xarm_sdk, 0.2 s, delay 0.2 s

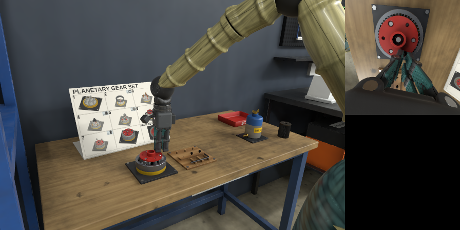R 751 -76 79, 0 1 -100, 96 -29 0, 8. Base. Camera 66 376 473, 77 -56 -31, -58 -81 3
arm.set_servo_cartesian([751.5, -75.8, 78.6, 179.9, -0.3, 72.9])
arm.set_gripper_position(64)
base.move(0.0, 0.0, 0.0)

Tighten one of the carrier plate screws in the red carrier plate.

arm.set_servo_cartesian([765.9, -73.8, 80.2, 180.2, -0.2, 114.7])
arm.set_gripper_position(178)
base.move(0.1, 0.0, 0.0)
